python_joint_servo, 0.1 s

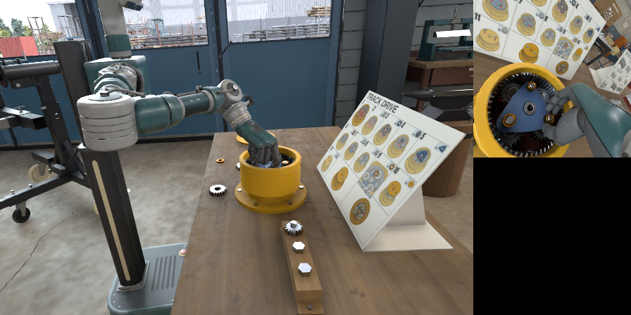R joints 75 82 -80 127 48 -86 85, 454 -354 105, -2 -3 -100, 78 -63 1, 23, tips 15 28 124, 24 65 125, 7 67 125, -10 41 60, -22 40 54. Torso joints 629. Base. Camera 305 -1056 453, 10 91 -40, 99 -13 -6
arm.servo_j([1.317, 1.439, -1.400, 2.215, 0.840, -1.496, 1.477])
arm.gripper.move(0.023)
arm.move_thumb(0.015, 0.028, 0.124)
arm.move_index(0.024, 0.065, 0.125)
arm.move_middle(0.007, 0.067, 0.125)
arm.move_ring(-0.010, 0.041, 0.060)
arm.move_little(-0.022, 0.040, 0.054)
torso.move(0.629)
base.move(0.000, 0.000, 0.000)

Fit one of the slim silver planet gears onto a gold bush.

arm.servo_j([1.318, 1.436, -1.399, 2.214, 0.840, -1.498, 1.477])
arm.gripper.move(0.024)
arm.move_thumb(0.014, 0.027, 0.124)
arm.move_index(0.024, 0.066, 0.126)
arm.move_ring(-0.010, 0.041, 0.064)
arm.move_little(-0.022, 0.040, 0.057)
